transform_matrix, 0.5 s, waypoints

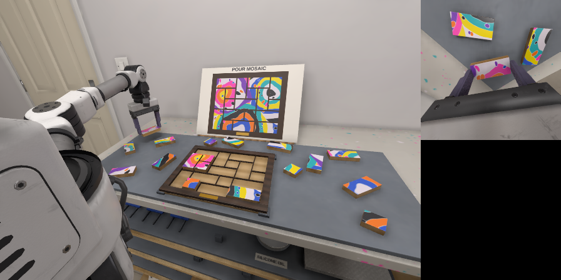R 802 347 66, 0 0 -100, -89 46 0, 80. Base. Camera 194 -193 389, 81 35 -47, 35 -93 -9
matrix: -0.459 -0.888 -0.002 0.802 -0.888 0.459 0.002 0.347 -0.001 0.003 -1.000 0.066; gripper: 0.080
base: 0.000 0.000 0.000

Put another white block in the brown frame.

matrix: 0.411 -0.912 -0.008 0.769 -0.912 -0.411 -0.001 0.220 -0.002 0.008 -1.000 0.071; gripper: 0.071
